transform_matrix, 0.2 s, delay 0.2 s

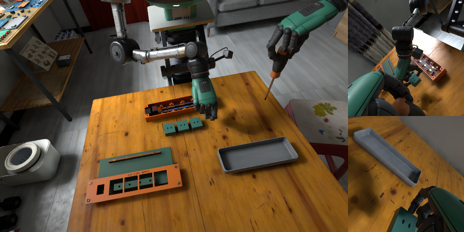R 445 19 733, 0 0 -100, 100 5 0, 25, tips 16 19 107, 17 73 107, 7 44 63, -10 42 56, -22 41 51. L 440 225 929, 4 -4 -100, 12 99 -3, 24, tips 14 -27 124, 23 -65 125, 6 -67 126, -10 -43 56, -21 -38 54. Base. Camera 856 -111 1237, -64 1 -77, 13 99 -10
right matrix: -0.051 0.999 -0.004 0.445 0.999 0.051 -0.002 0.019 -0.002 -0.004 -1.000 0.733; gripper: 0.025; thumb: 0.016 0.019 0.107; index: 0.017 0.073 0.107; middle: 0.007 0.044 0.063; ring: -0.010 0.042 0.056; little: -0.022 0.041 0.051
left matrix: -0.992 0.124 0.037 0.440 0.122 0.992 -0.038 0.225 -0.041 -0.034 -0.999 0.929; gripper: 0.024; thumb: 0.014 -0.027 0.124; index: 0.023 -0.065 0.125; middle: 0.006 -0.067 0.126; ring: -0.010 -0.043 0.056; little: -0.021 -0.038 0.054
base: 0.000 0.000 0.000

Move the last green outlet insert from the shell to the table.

right matrix: -0.051 0.999 -0.001 0.453 0.999 0.051 0.002 0.019 0.002 -0.001 -1.000 0.696; gripper: 0.009; thumb: 0.016 0.026 0.106; index: 0.017 0.066 0.105; little: -0.021 0.041 0.052
left matrix: -0.992 0.124 0.036 0.440 0.123 0.992 -0.039 0.224 -0.041 -0.034 -0.999 0.929; gripper: 0.009; thumb: 0.017 -0.054 0.115; index: 0.022 -0.054 0.121; middle: 0.006 -0.052 0.120; ring: -0.011 -0.043 0.055; little: -0.020 -0.038 0.054
